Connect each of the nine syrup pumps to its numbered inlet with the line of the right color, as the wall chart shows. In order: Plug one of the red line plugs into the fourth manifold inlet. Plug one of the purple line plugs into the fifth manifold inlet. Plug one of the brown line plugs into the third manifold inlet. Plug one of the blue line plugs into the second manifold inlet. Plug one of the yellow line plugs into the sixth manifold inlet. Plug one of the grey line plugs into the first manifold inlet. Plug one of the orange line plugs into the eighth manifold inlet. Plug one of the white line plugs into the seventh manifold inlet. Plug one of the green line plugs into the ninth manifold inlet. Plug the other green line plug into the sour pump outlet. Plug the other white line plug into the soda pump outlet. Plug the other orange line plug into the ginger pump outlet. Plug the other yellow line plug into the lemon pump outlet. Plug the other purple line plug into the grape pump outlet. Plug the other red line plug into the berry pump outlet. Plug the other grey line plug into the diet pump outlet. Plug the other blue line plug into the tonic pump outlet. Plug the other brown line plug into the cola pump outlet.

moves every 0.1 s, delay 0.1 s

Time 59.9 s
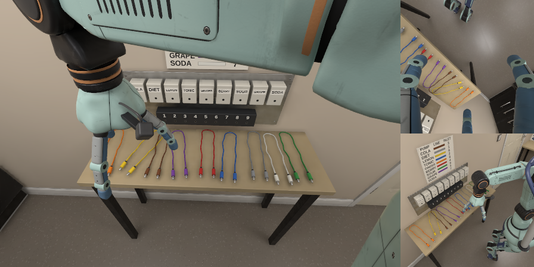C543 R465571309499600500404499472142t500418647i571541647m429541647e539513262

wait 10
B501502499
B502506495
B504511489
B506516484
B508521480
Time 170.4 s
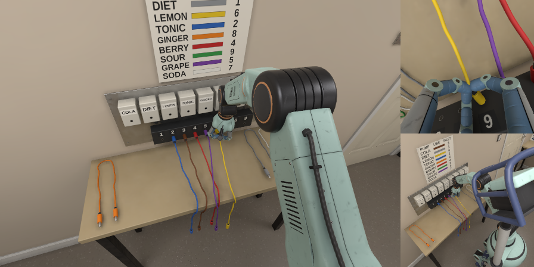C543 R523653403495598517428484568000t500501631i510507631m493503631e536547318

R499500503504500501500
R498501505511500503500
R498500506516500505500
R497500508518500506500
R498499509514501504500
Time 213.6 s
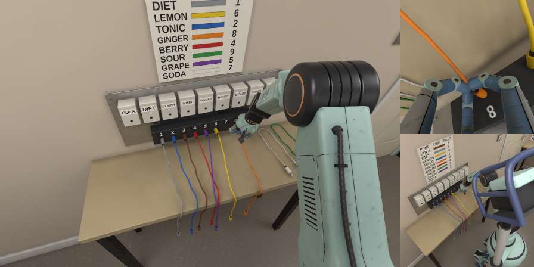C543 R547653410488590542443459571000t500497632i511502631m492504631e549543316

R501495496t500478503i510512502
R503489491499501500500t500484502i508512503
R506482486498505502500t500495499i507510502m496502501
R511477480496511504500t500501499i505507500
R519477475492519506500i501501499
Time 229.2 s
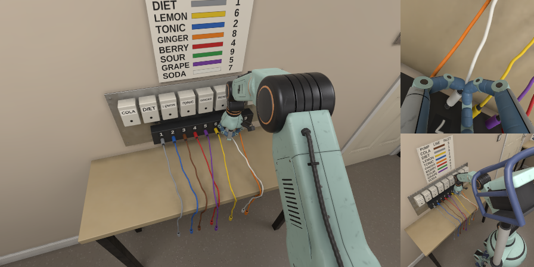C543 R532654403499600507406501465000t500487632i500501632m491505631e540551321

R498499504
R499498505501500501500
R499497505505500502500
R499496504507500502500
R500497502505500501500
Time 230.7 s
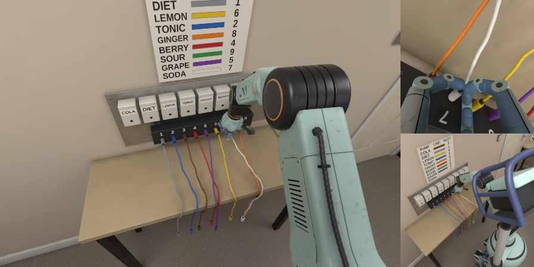C543 R532653406493596527406502466000t500487632i500501632m491505631e541545317

R498500506510499503500
R498500506511499503500
R498500507510500503500
R498499508506500501500
R498499509503500500500
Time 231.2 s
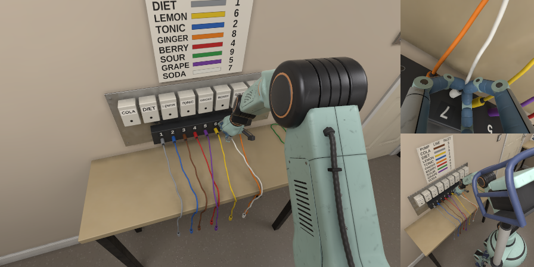C543 R531653408488590542406504466000t500487632i499501632m493504631e542541314

R498500508
R497499508
Rm522487477
hold
hold
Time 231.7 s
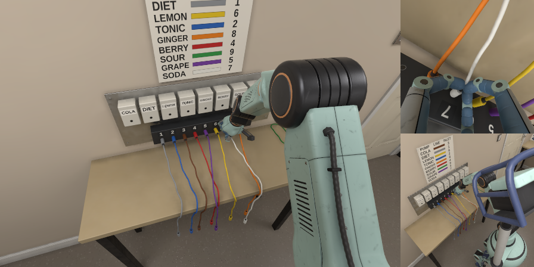C543 R531653408488590543406504466000t500487632i500501632m492504631e541541315

hold
hold
hold
hold
hold
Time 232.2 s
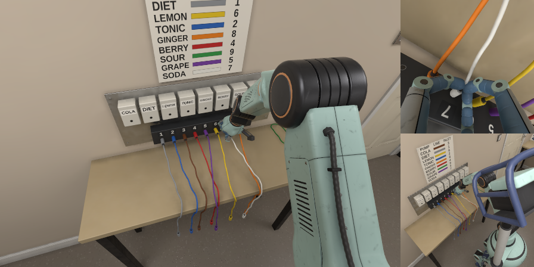C543 R531653408488590543406504467000t500487632i500501632m492504631e541541315

hold
hold
hold
R497500509
hold
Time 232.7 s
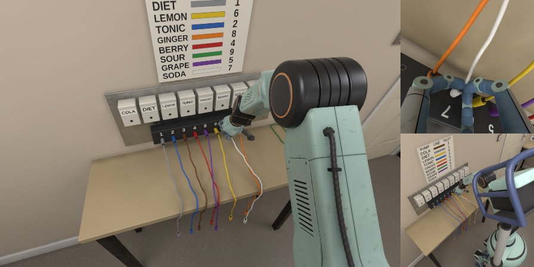C543 R531653408488590543406504467000t500487632i500501632m492504632e541542315

R498500507i478486473
R499500503t500513490i487492484m514492485
R500500499t500500497i506503496m499501496
R500500498t500491501i519510501m489506501
R500499498t500489502i522511502m488506502
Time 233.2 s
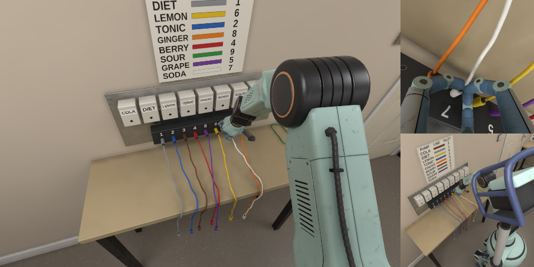C544 R531653407488589543406504466007t500485631i504505630m490507630e542541313

R501494494499500500500t500490502i521509502
R503489491499501501500t500496500i509504501
R508485488498506502500t500500499i501501500
R514483486496513505500i498499500
R521484485493522508500i498499500
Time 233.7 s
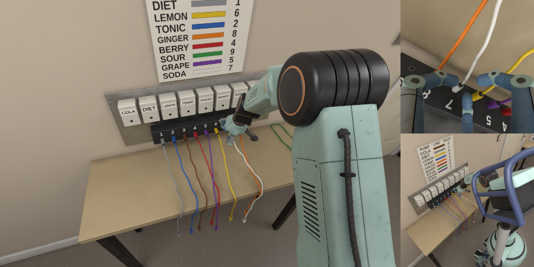C543 R535647402489590541403499476031t500477633i521512632m480511632e544535308

R526486486491529510500
R530489488490532511500
R531491490490532510500
R532493491490532509500
R533494492491533509500
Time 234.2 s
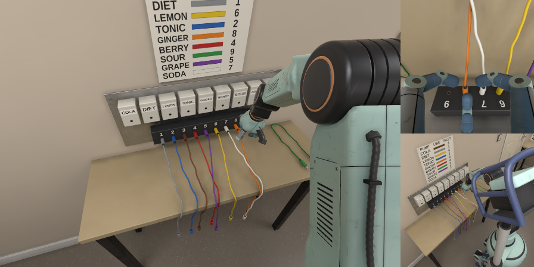C543 R551641395492595531408481534030t500477632i520511632m480511632e549532304

R534495492491534508500
R534496492491534507500
R534497493492533506500
R534498493492534505500
R534499494492534505500
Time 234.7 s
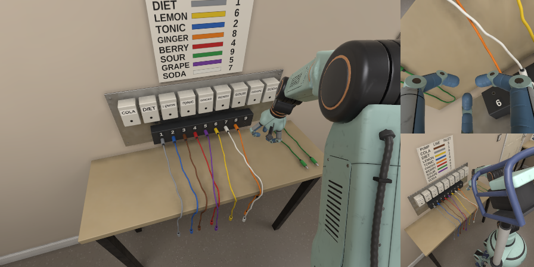C543 R570639390495598520451480585030t500477632i520511632m480511632e556533305

R534500494492534504500
R535500495492535503500
R534501495493535502500
R534502495493534501500
R534502495493534501500
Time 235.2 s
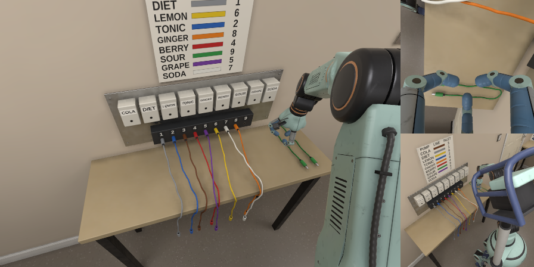C543 R588639387498600509513491599030t500477632i520511632m480511632e563537308

R535503495494535500500
R534505495494535499500
R533505495494534498500
R532506496494534498500
R531509497495534497500
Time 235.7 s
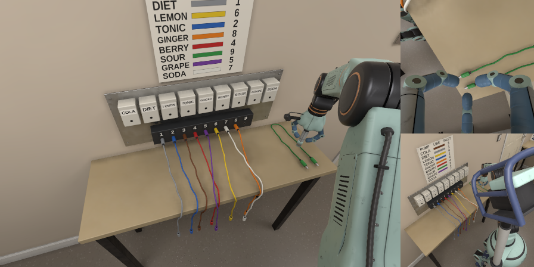C543 R607642384501600498571501570030t500477632i520511632m480511632e572544313

R530512497495533496500
R523515497496523497500
R515515498498513498500
R508509499500506499500
R502503500
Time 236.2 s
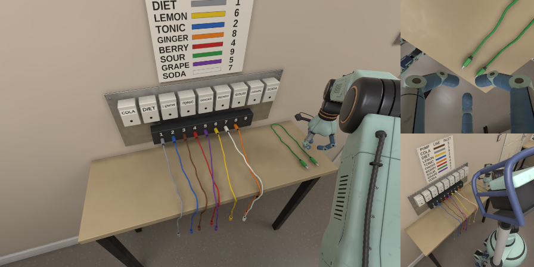C543 R618648382502600492592501539030t500477632i520511632m480511632e578552317

hold
hold
R498508507501500500500
R496517512503500501500
R496528512504500501500
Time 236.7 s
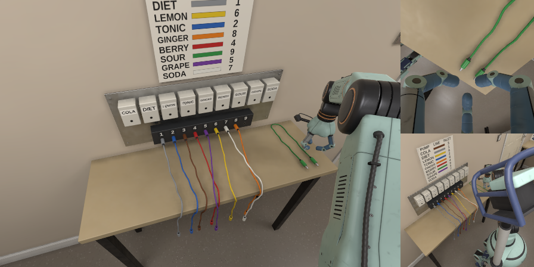C543 R617652385502600494592501539030t500477632i520511632m480511632e579554318

R497537508505501501500
R499542504504501501500
R500540502503500501500
R500534500
R500524500
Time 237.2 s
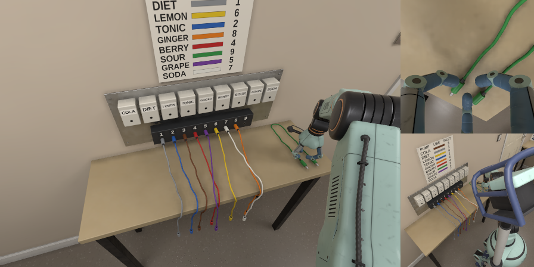C543 R616672387500600499592500538030t500477632i520511632m480511632e581563323

R500512500
hold
hold
R500500500
R501501499
R501503499
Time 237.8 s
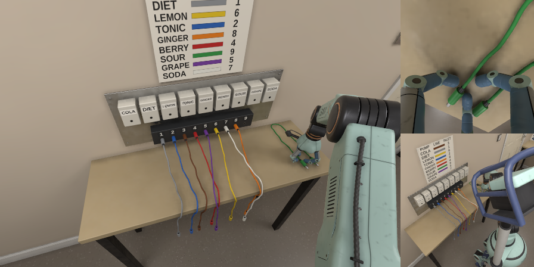C543 R617676387500600500592500538030t500477632i520511632m480511632e581565324

R501504499
R500503500
R500500500
hold
Ri500500501
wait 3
Rt500501500i499500500m501500500
Rt500505500i496498500m504498500
hold
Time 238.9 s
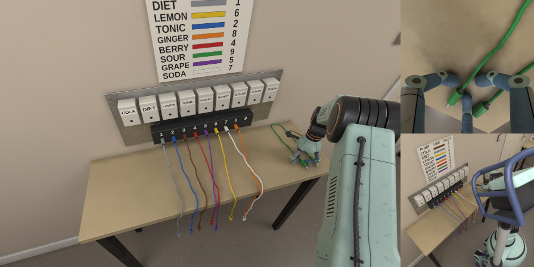C543 R617676387500600500592500538029t500477632i519511632m481511632e581565324

Rt500504500i496498500m504498500
Rt500503500i496498500m504497500
Rt500503500i496498500m504498500
Rt500504500i496498500m504497500
Rt500501500i496498500m502499500
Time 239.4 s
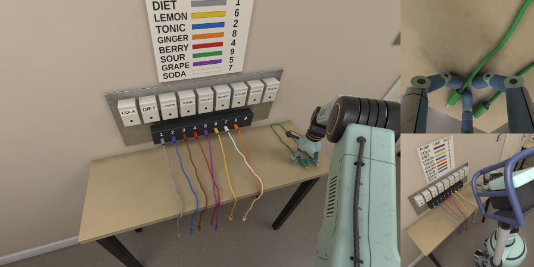C543 R617676387500600500592500538016t500484633i513508632m486508633e581565324

Rt500498500i496498500m499500500
Rt500498500i496497500
Ri496497500
Ri496497500
Ri496498500
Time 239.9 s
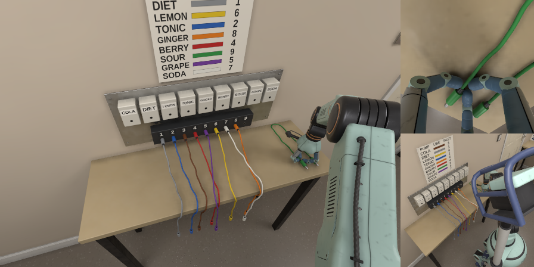C543 R617676387500600500592500538013t500483633i508505633m486508633e581565324

Ri496498500
Ri496497500
Ri496497500
Ri495497500
Rt500506497i494497495m507496496
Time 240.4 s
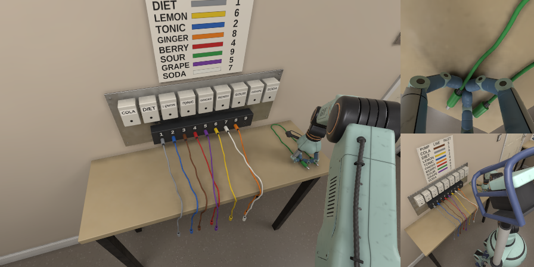C543 R617676387500600500592500538010t500482633i504502633m486508633e581565324

Rt500514492i485492485m516491488
Rt500521485i479488474m523487478
Rt500520486i478486474m521488480
R500497500t500515489i482488481m517490485
R500494500t500511493i486491487m512493490
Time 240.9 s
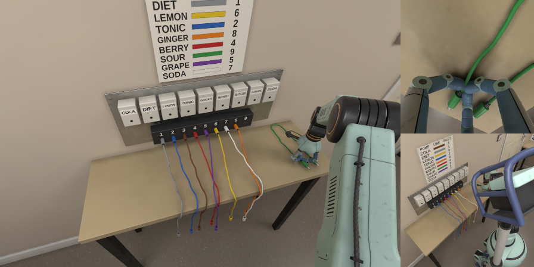C543 R617676387500600500592500538001t500486631i502502631m492505630e581565324

R500486500t500509495i489493491m509495493
R500476500
R500478500m509494493
R500490499i488492490
R500498500
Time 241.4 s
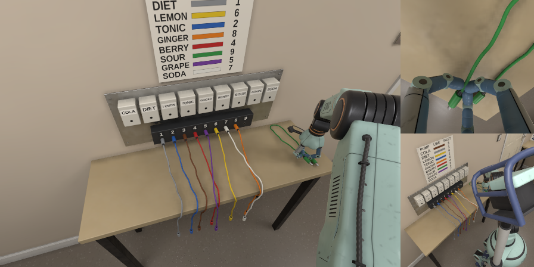C543 R617668387500600500592500538002t500486632i502502632m492506631e580560322

hold
hold
hold
hold
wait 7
R499484498
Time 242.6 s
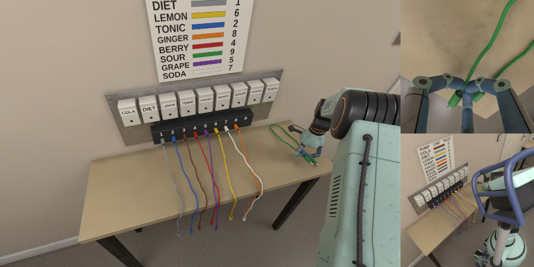C543 R617668387500600500592500538002t500486632i502502632m492506631e580560322

R498467495500498500500
R497450493500492500500
R496441492500485500500
R496439492499480501500t500512493i486490487m512492490
R496437492498476502500t500514491i483489484m514491488
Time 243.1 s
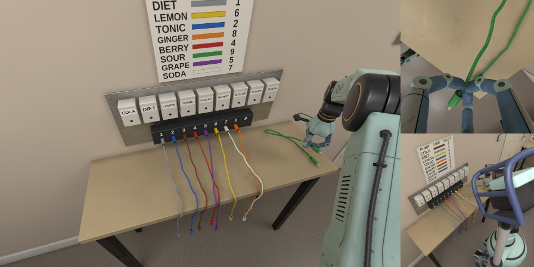C543 R615641384500600500583500556002t500486632i502502632m492506631e576545313

R497437492496473503500t500515490i481488481m516490485
R497436492496470504500t500517488i479487478m519489482
R497437492497468504500t500519486i478486475m521487479
R496437492498467504500t500519485i477485473m522487478
R496439492501466503500t500519485
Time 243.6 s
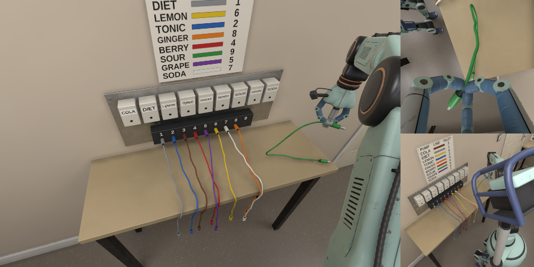C543 R613607379497600495540506591001t500487632i501502632m492505631e574537306

R496443492504466501500
R496443492507465499500
R496445492508466497500
R496446492508467496500
R496446492509466495500
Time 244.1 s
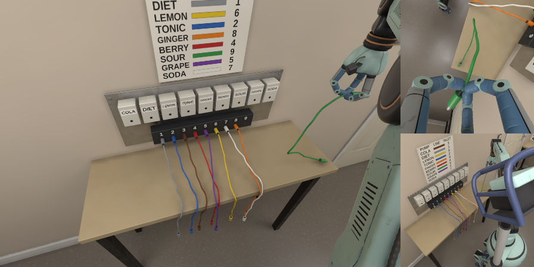C543 R611576375501600506477494597001t500487632i501502631m491505631e569528296

R497446492509466494500
R497446491508467492500
R495447491507467491500
R491446490507467491500
R481453484504467492500
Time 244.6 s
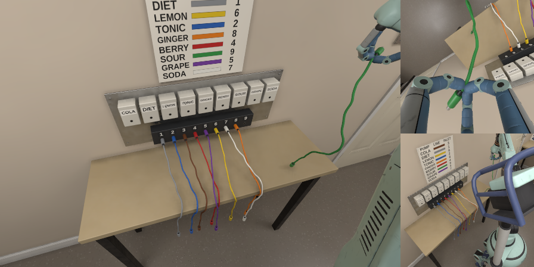C543 R608546370507597524423490563001t500487632i501502631m491505631e565522286

R469461477500467492500t500520485
R456478473496468495500
R450494471492469497500i477485473
R449509472490470499500t500518486i479486476m521488480
R453523475489473500500t500520484i477485473m523487477
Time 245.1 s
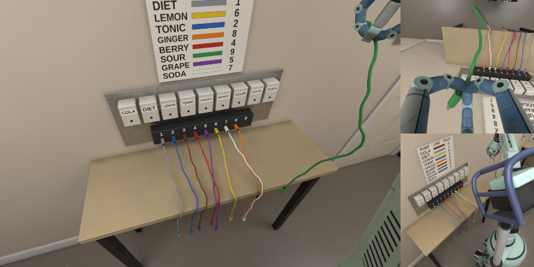C543 R585537356502598519400500508001t500487632i500502632m491505631e553515273

R463539483487475501500
R475552493487479502500
R487559502488486503500
R494561506489492503500
R497562508491496502500
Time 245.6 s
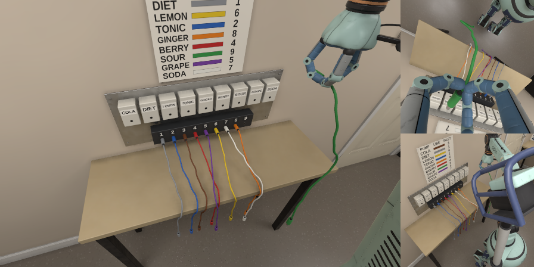C543 R572565352496600496403495474001t500487632i500502632m491505631e550515272

R499561510494499501500
R498562512498500500500
R497561515502501499500
R495558519504501499500
R494558523506500499500
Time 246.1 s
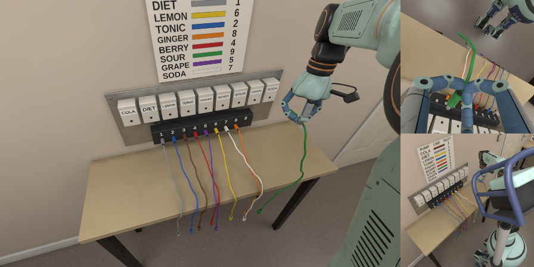C543 R570599360496600493404494474001t500487632i500502632m491505631e552518282

R493555528507500499500
R492554531507500499500
R491552533506500499500
R489551536506500499500
R489550537506500499500
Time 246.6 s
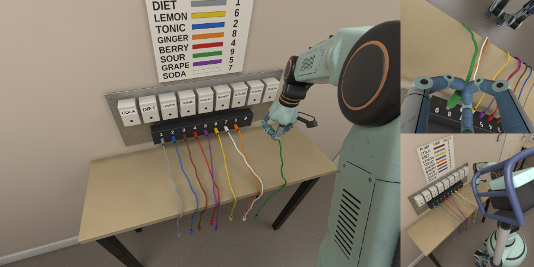C543 R566628377497600502404498473001t500487632i500502632m491505631e553527298

R489550538506501499500
R489546540
R489543542502500500500
R490531538
R491518531
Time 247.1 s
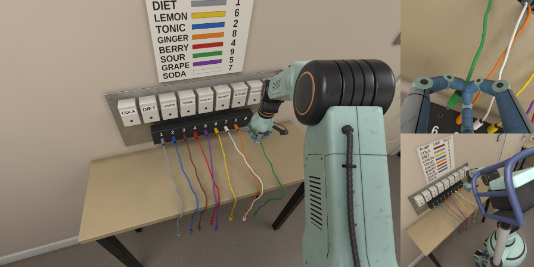C544 R560652397498600506404500473001t500488632i500502632m491505631e552546318

R495507518
Rt500518486i478485475m522488479
Rt500517488i480487478m520489482
Rt500513491i484489484m516491487
Rt500510494i488491489m512493491
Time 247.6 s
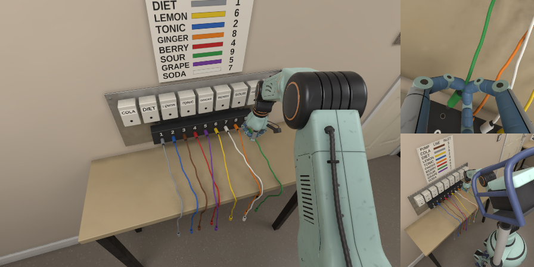C543 R559654402498600507404500473001t500487632i500502632m491505632e552550321

hold
R500499502
R499498508500497500500
R498497513500495499500
R497498514
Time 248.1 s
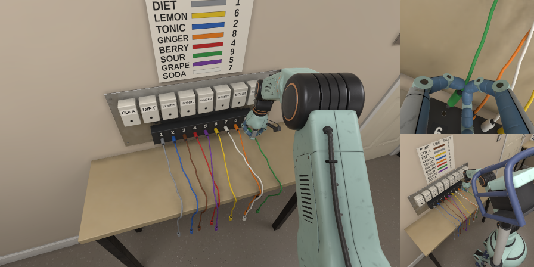C543 R558653405498600507405500470002t500487633i500502633m491505632e552552322

R497500512500499500500
R497502509
R497502507
R498502505
R499500505
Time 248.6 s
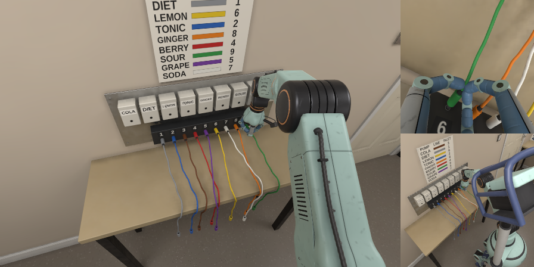C543 R557654409498600507405500469002t500487633i500502633m491505632e551556325

R499500504
R499499504501500500500t500512492i487490486m513493489
R499498504505500501500t500514491i484489484m516491487
R499497504507500502500t500515489i482488481m518490484
R500497503505500502500t500517487i480486477m520489481
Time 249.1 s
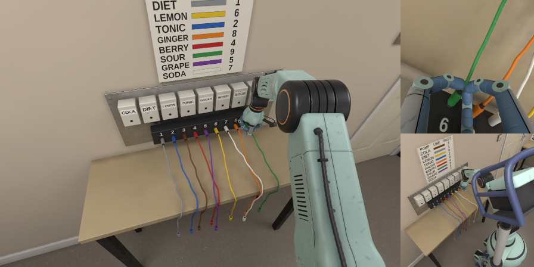C543 R556653411497599513405501469001t500487633i500502633m491505632e551555324

Rt500519485i478485474m522487478
Rt500520484i477484471m524486476
hold
Rt500520484
hold
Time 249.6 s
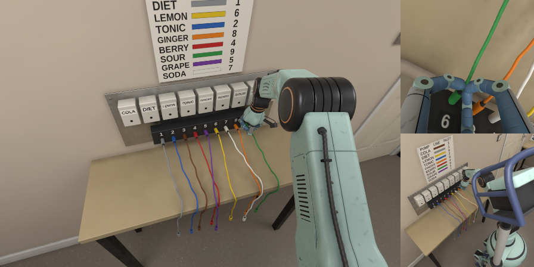C543 R557653411496599514405501469000t500488632i500502632m491505632e552554324

hold
R499500502504500501500
R499500503508500502500
R499500503510500502500
R499500504510500503500
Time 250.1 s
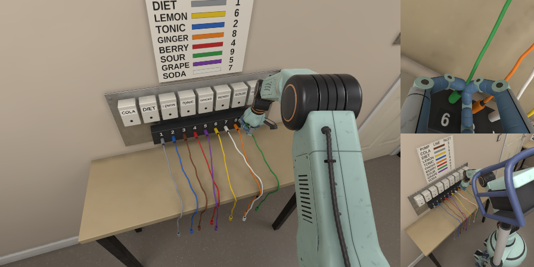C543 R556653412494597523405501469000t500488632i500502632m491505632e552550322

R499500505510500503500
R499500506510500503500
R498500506511500503500
R498500506510500503500
R499500507507500502500
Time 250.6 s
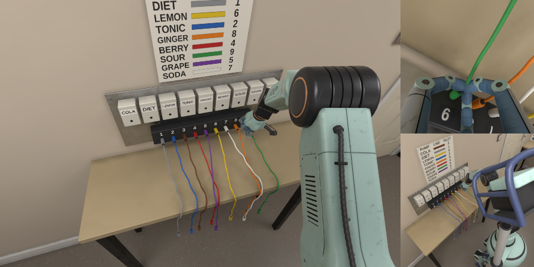C543 R556653413489591540405502469000t500490631i500500632m492504631e553546318

R499499509
R498500508
R498499508
hold
hold
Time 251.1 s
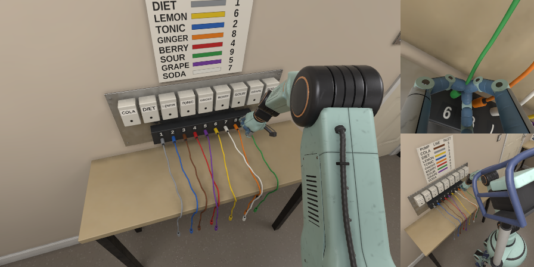C543 R555653415488590543405502469000t500490631i500500632m492504631e553546319

hold
Ri476486472
hold
hold
hold
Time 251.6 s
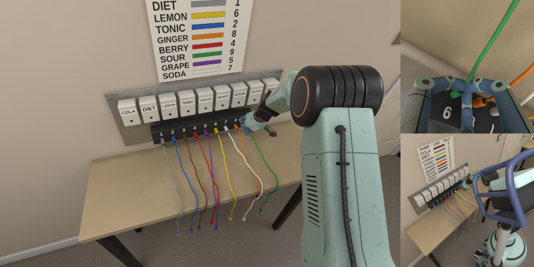C543 R556653415488590543405502469000t500490631i500500632m492504631e553546319

hold
hold
hold
hold
hold
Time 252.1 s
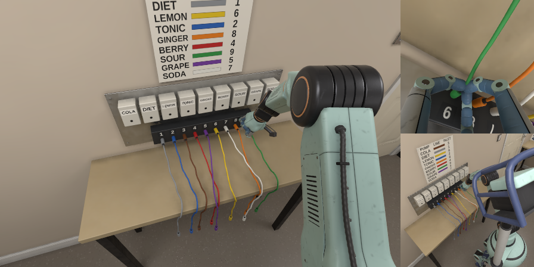C543 R556653415488590543405502469000t500490631i500500632m492504631e553546319

hold
hold
hold
hold
hold
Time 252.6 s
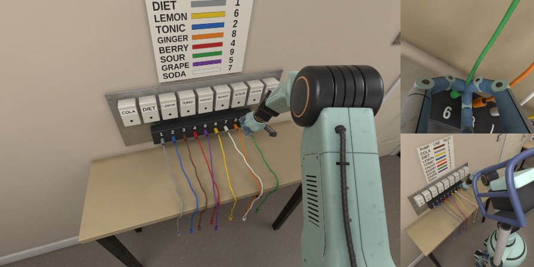C543 R556653415488590543405502469000t500490631i500500632m492504631e553546319

hold
hold
hold
hold
hold
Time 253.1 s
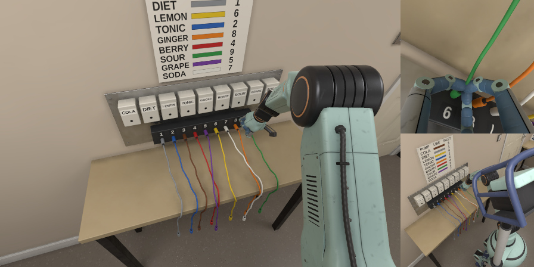C543 R556653415488590543405502469000t500490631i500500632m492504631e553546319

hold
hold
hold
hold
hold
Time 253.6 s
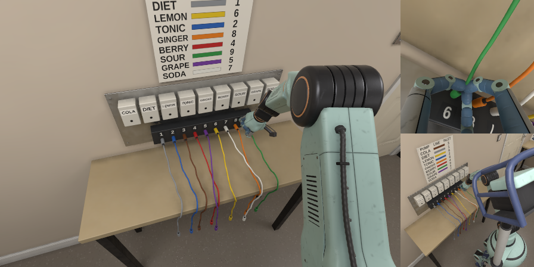C543 R556653415488590543405502469000t500490631i500500632m492504631e553546319

hold
hold
hold
hold
hold
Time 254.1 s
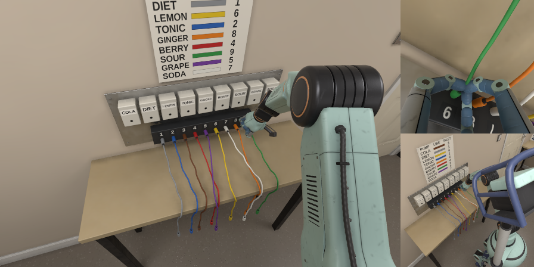C543 R556653415488590543405502469000t500490631i500500632m492504631e553546319

hold
hold
hold
hold
hold
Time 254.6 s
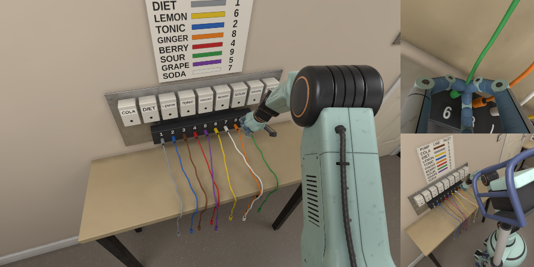C543 R556653415488590543405502469000t500490631i500500632m492504631e553546319

hold
hold
hold
hold
hold
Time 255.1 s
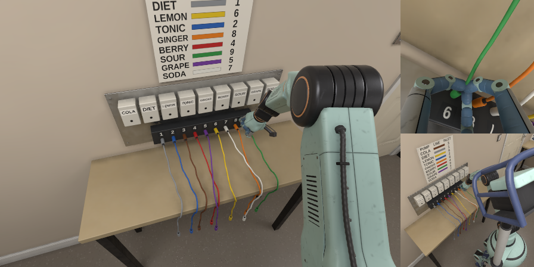C543 R556653415488590543405502469000t500490631i500500632m492504631e553546319

hold
hold
hold
hold
hold
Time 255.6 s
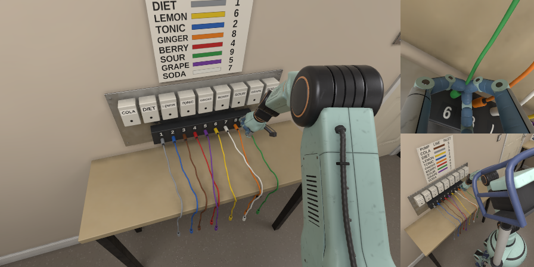C543 R556653415488590543405502469000t500490631i500500632m492504631e553546319

hold
hold
hold
R499499503t500518486i477486473
R501499498t500511491i485491483m516492485
